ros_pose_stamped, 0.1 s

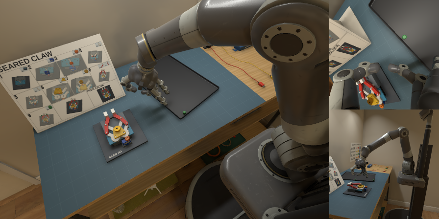R 584 268 892, 31 17 -94, -55 -78 -32, 19, tips 0 -22 158, 30 125 157, 0 20 160, -30 125 157. Base. Camera 53 415 1474, 53 -27 -80, -50 -87 -4
pose: {position: {x: 0.5842, y: 0.2678, z: 0.8925}, orientation: {x: -0.934, y: 0.309, z: -0.122, w: 0.129}}
gripper: {position: 0.0186}
thumb: {thumb_x: 0.0000, thumb_y: -0.0220, thumb_z: 0.1576}
index: {index_x: 0.0303, index_y: 0.1249, index_z: 0.1566}
middle: {middle_x: 0.0000, middle_y: 0.0199, middle_z: 0.1598}
ring: {ring_x: -0.0303, ring_y: 0.1246, ring_z: 0.1570}
base: {forward: 0.0000, left: 0.0000, turn_left: 0.000}

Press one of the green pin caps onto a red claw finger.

pose: {position: {x: 0.6002, y: 0.2366, z: 0.8919}, orientation: {x: -0.887, y: 0.453, z: -0.054, w: 0.068}}
gripper: {position: 0.0190}
thumb: {thumb_x: 0.0000, thumb_y: -0.0222, thumb_z: 0.1574}
index: {index_x: 0.0303, index_y: 0.1249, index_z: 0.1565}
middle: {middle_x: 0.0000, middle_y: 0.0203, middle_z: 0.1598}
ring: {ring_x: -0.0303, ring_y: 0.1245, ring_z: 0.1570}
base: {forward: 0.0000, left: 0.0001, turn_left: 0.000}
